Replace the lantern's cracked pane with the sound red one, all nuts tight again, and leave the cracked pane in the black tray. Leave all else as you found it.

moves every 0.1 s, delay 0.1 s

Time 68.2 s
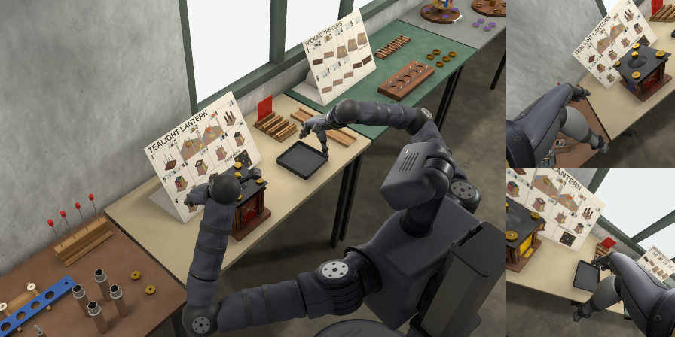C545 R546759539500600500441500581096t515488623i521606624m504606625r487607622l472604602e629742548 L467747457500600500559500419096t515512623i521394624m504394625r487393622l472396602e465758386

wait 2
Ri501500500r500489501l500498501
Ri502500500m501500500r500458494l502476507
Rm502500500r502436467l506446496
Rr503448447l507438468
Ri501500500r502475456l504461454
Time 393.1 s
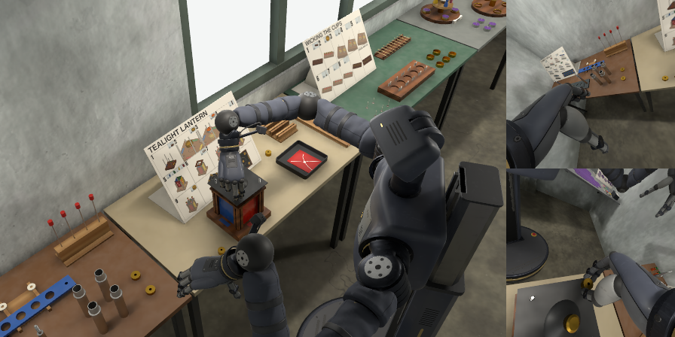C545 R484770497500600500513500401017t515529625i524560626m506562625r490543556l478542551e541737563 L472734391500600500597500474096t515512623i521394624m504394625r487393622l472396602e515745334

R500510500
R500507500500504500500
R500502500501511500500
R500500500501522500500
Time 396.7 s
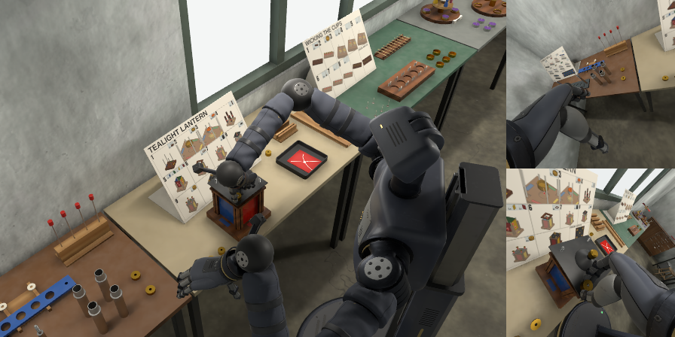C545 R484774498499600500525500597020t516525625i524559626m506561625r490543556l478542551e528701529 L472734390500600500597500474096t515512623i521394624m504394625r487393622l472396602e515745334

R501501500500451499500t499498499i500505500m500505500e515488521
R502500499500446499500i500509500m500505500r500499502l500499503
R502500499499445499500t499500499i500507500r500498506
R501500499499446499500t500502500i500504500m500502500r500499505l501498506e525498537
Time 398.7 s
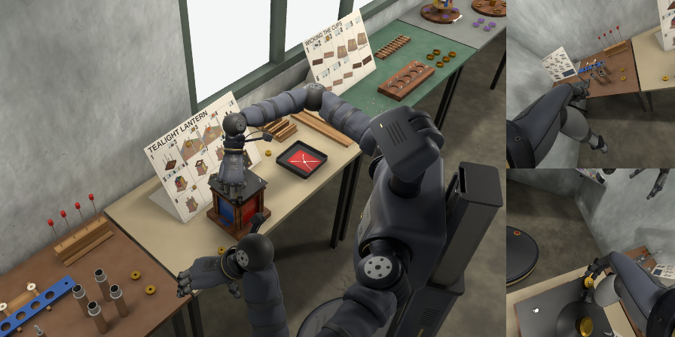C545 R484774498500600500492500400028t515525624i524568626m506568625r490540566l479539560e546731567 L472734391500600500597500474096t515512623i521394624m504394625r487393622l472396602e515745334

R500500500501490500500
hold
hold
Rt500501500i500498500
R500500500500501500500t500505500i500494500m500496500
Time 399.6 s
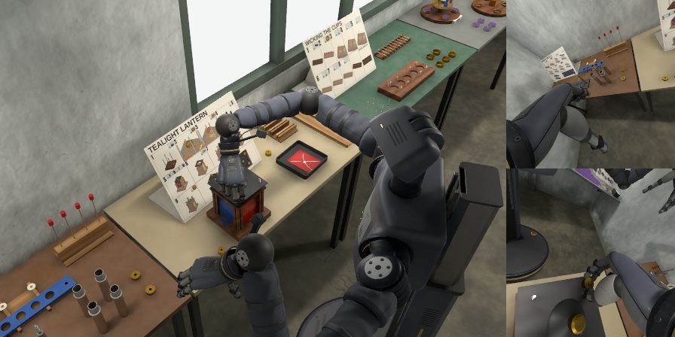C545 R484774498500600500511500401020t515529625i524563626m506564625r490540566l479539560e542733564 L472734390500600500597500474096t515512623i521394624m504394625r487393622l472396602e515745334

R500500501500506500500t501508497i499495498m500497498r500500498l500500498
R500500500500514500500t501512496i498492498m500494498r500500497
R500500500500523501500l501500497
R500500501500534501500t501510497i499494498m499495498r500500497e522489517
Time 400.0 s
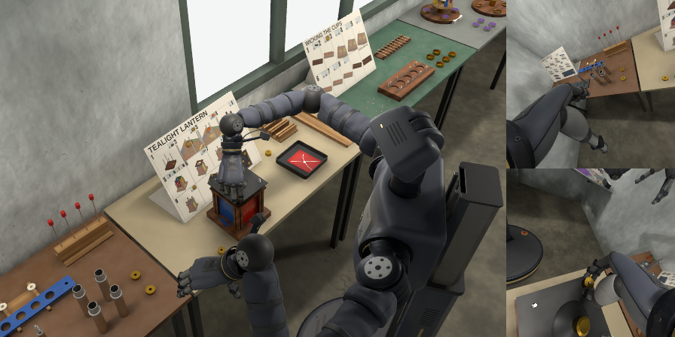C545 R484774498501600500495500400018t515531624i524562626m507564625r490540564l479539558e545732566 L472734390500600500597500474096t515512623i521394624m504394625r487393622l472396602e515745334

R500500501500542500500t501509498r500500497l501501497e524478516
R499500501500544500500t502510497i499493498
R499499501500543500500t502511497m500494498r500500497l500500498
R500499501500541501500r500500497l500500498
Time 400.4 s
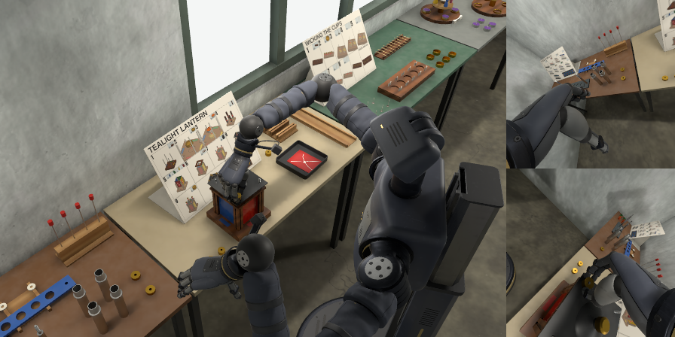C545 R484774498501600500439501421017t515531624i524563625m506564625r490540561l479540555e553725572 L472734390500600500597500474096t515512623i521394624m504394625r487393622l472396602e515745334

R500500501500540501500t501511497i498492498l500500498e503477497
R499500501500540500500r500501498l500501498e496476492
R499500501500542500500
R499500501500546500500t500509498i499493498m500496499r499501499l500501499
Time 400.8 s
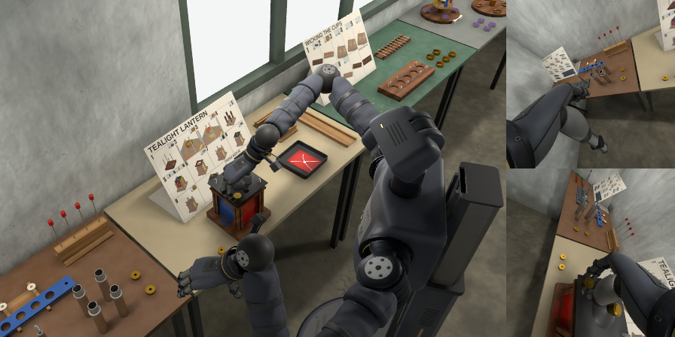C545 R484774497500600500405500468017t515531624i524563626m506564625r491540558l479540553e555716571 L472734390500600500597500474096t515512623i521394624m504394625r487393622l472396602e515745334

R499500501500549500500t500511497m500495498r499501499l500501499e474485474
R499500502500552500500
R500500502501554500500t501510497i498494498m500496498r500501499l500501499e467487462
R500500501501554500500t501512497r500501499
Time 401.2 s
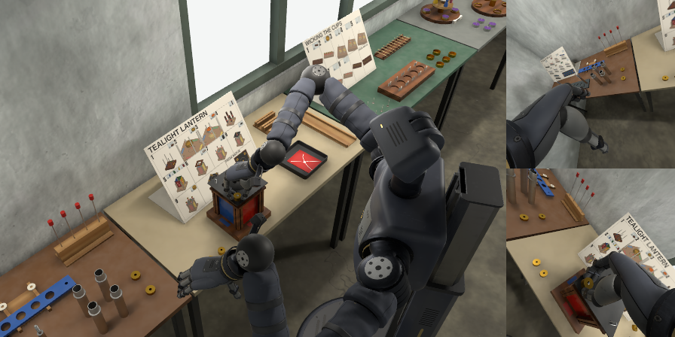C545 R484774497500600499409500541017t515530624i525562626m506563625r490541557l478541552e545710561 L472734390500600500597500474096t515512623i521394624m504394625r487393622l472396602e515745334

R500500502500554499500t501513496i498494498e470495459
R500500502500555499500r500502499e475490457
R501500501501555499500e482481454
R501500501500555499500e485488460
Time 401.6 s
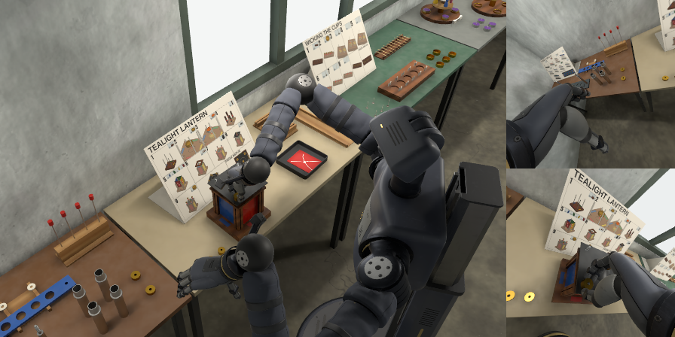C545 R483774497500600500466500594018t515529624i524561625m506562624r490543556l478542551e532707543 L472734390500600500597500474096t515512623i521394624m504394625r487393622l472396602e515745334

R501500502500552500500e489493467
R501500502500542499500e493494474
R501500501500531499500e496494480
R501500501499517500500
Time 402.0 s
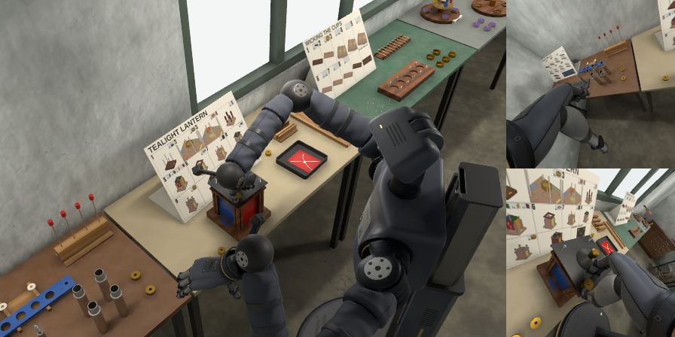C545 R483774498500600501533499594017t514529624i524560625m506562624r490543556l478542551e527702528 L472735390500600500597500474096t515512623i521394624m504394625r487393622l472396602e515745334

hold
hold
R501500501500500500500
hold
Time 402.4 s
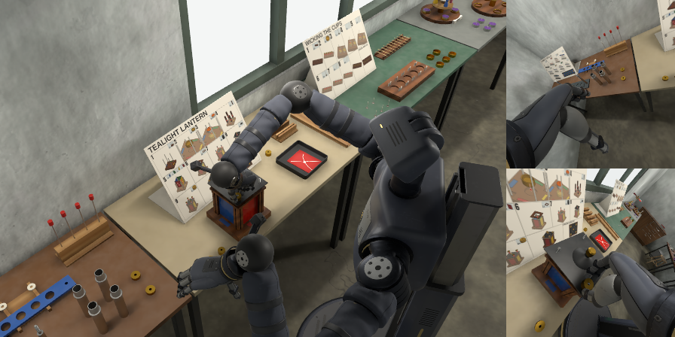C545 R483774498499600501542500591017t513529624i524560625m506562624r490543556l478542551e527701526 L472734390500600500597500474096t515512623i521394624m504394625r487393622l472396602e515745334

hold
Rt504515496i499496499
Rt503512497i499497499m500498499
R501500501499497499500t501504499i500499500m500499500
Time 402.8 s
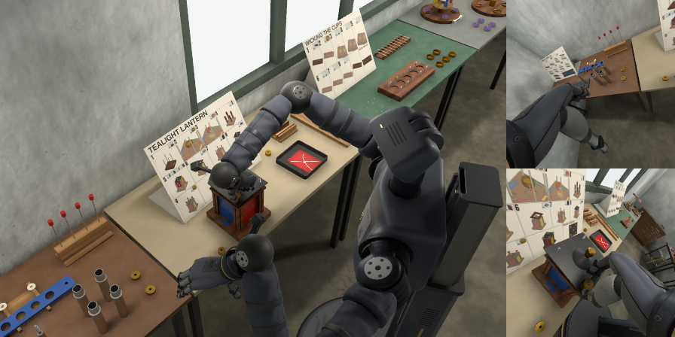C545 R483774498499600502542499591017t514529624i524561625m506562624r490543556l478542551e527701526 L472734390500600500597500474096t515512623i521394624m504394625r487393622l472396602e515745334

R501500501498493499500t500499500i500501500m500501500
R501500501498484499500t500498500i500502500m500502500
R501500501499474499500t500498500i500503500m500504500
R501500500499462499500t499499500i500503500m500503500
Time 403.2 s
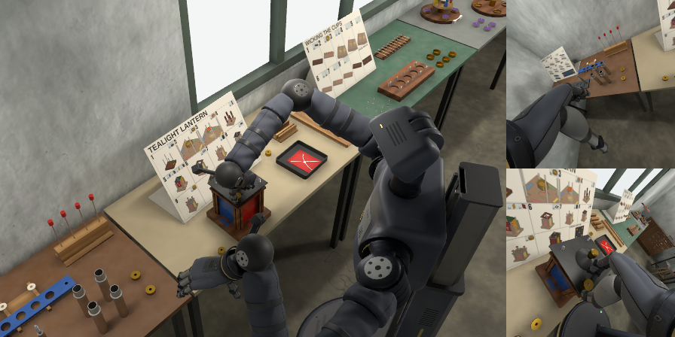C545 R483774498500600501531499595021t514526625i524562625m506563624r490543556l478542551e527701527 L472734390500600500597500474096t515512623i521394624m504394625r487393622l472396602e515745334

R500500500499452500500e515488522
R500500500500447500500i500503500r500499501l500500501
R501500500500447500500t501500500i500503500m500501501r500498504l500498504e522492533
R501500500499447500500r500499504l500499503
